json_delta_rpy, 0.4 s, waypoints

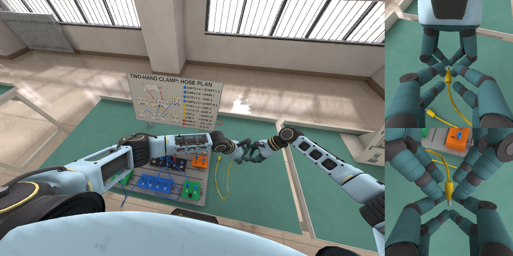R 453 -227 133, -12 48 -87, 97 26 0, 5, tips 19 -10 130, 19 11 130, -19 6 130, -19 -4 130. L 443 -192 166, 19 -69 -70, -96 -26 0, 12, tips 18 14 131, 19 -15 131, -19 -14 131, -19 15 131. Base. Camera 127 11 767, 58 11 -81, 18 -98 0

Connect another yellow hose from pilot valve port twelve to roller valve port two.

{"right": {"grip": 0.00, "thumb": {"thumb_x": 0.0, "thumb_y": 15.1, "thumb_z": -7.1}, "index": {"index_x": 0.0, "index_y": -25.9, "index_z": -15.0}, "middle": {"middle_x": 0.0, "middle_y": -24.5, "middle_z": -15.9}, "ring": {"ring_x": 0.0, "ring_y": 25.4, "ring_z": -16.8}}, "left": {"position": {"x": 0.1, "y": -0.3, "z": 0.1}, "grip": 0.00, "thumb": {"thumb_x": 0.0, "thumb_y": -8.8, "thumb_z": 0.0}, "index": {"index_x": 0.0, "index_y": 8.5, "index_z": 0.0}, "middle": {"middle_x": 0.0, "middle_y": 8.5, "middle_z": 0.0}, "ring": {"ring_x": 0.0, "ring_y": -8.5, "ring_z": 0.0}}, "base": {"forward": 0.1, "left": 0.1, "turn_left": 0.0}}
